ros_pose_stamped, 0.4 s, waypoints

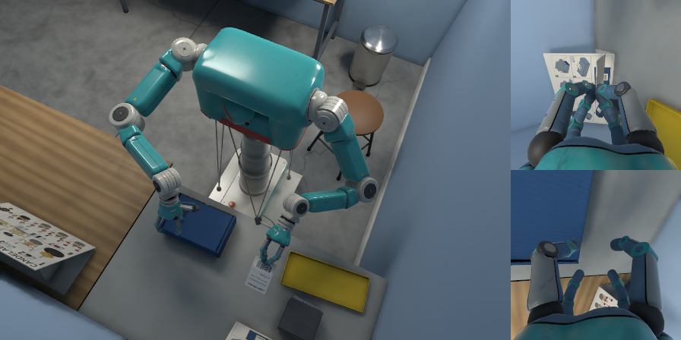R 564 -50 174, 35 11 -93, 84 -47 26, 59, tips 0 -36 123, 36 0 123, 0 36 123, -36 0 123. L 527 294 170, 92 -5 -40, -32 -70 -64, 0, tips 0 6 120, 7 0 120, 0 -7 121, -6 0 120. Base. Camera 806 362 1435, -40 -18 -90, -45 89 2
right_pose: {position: {x: 0.5637, y: -0.0500, z: 0.1740}, orientation: {x: 0.839, y: 0.512, z: 0.180, w: 0.044}}
right_gripper: {position: 0.0592}
right_thumb: {thumb_x: 0.0000, thumb_y: -0.0363, thumb_z: 0.1229}
right_index: {index_x: 0.0358, index_y: 0.0000, index_z: 0.1231}
right_middle: {middle_x: 0.0000, middle_y: 0.0363, middle_z: 0.1234}
right_ring: {ring_x: -0.0363, ring_y: 0.0000, ring_z: 0.1231}
left_pose: {position: {x: 0.5273, y: 0.2939, z: 0.1702}, orientation: {x: -0.766, y: 0.335, z: -0.515, w: 0.191}}
left_gripper: {position: 0.0000}
left_thumb: {thumb_x: 0.0000, thumb_y: 0.0063, thumb_z: 0.1201}
left_index: {index_x: 0.0065, index_y: 0.0000, index_z: 0.1200}
left_middle: {middle_x: 0.0000, middle_y: -0.0066, middle_z: 0.1207}
left_ring: {ring_x: -0.0062, ring_y: 0.0000, ring_z: 0.1202}
base: {forward: 0.0000, left: 0.0000, turn_left: 0.000}

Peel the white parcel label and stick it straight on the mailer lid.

right_pose: {position: {x: 0.5635, y: -0.0501, z: 0.1738}, orientation: {x: 0.839, y: 0.513, z: 0.179, w: 0.044}}
right_gripper: {position: 0.0593}
right_thumb: {thumb_x: 0.0000, thumb_y: -0.0360, thumb_z: 0.1237}
right_index: {index_x: 0.0362, index_y: 0.0000, index_z: 0.1231}
right_middle: {middle_x: 0.0000, middle_y: 0.0360, middle_z: 0.1235}
right_ring: {ring_x: -0.0366, ring_y: 0.0000, ring_z: 0.1232}
left_pose: {position: {x: 0.5071, y: 0.1880, z: 0.1715}, orientation: {x: -0.781, y: 0.336, z: -0.493, w: 0.183}}
left_thumb: {thumb_x: 0.0000, thumb_y: -0.0042, thumb_z: 0.1129}
left_index: {index_x: -0.0086, index_y: 0.0000, index_z: 0.1099}
left_middle: {middle_x: 0.0000, middle_y: 0.0104, middle_z: 0.1087}
left_ring: {ring_x: 0.0109, ring_y: 0.0000, ring_z: 0.1091}
base: {forward: 0.0002, left: 0.0000, turn_left: 0.000}
